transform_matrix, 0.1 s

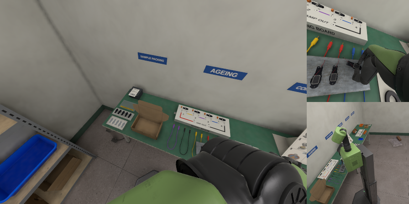R 63 -603 23, 9 19 -98, 43 -89 -14, 7, tips 19 30 106, 18 62 108, 7 44 68, -10 41 60. Base. Camera 119 -34 857, 57 -28 -77, -44 -90 0
matrix: 0.899 0.428 0.091 0.063 0.406 -0.893 0.192 -0.603 0.164 -0.135 -0.977 0.023; gripper: 0.007; thumb: 0.019 0.030 0.106; index: 0.018 0.062 0.108; middle: 0.007 0.044 0.068; ring: -0.010 0.041 0.060
base: 0.000 0.000 0.000

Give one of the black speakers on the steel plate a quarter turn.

matrix: 0.821 0.561 0.106 0.066 0.538 -0.822 0.189 -0.608 0.193 -0.098 -0.976 0.022; gripper: 0.005; thumb: 0.018 0.032 0.105; index: 0.018 0.060 0.106; middle: 0.007 0.044 0.069; ring: -0.010 0.041 0.061
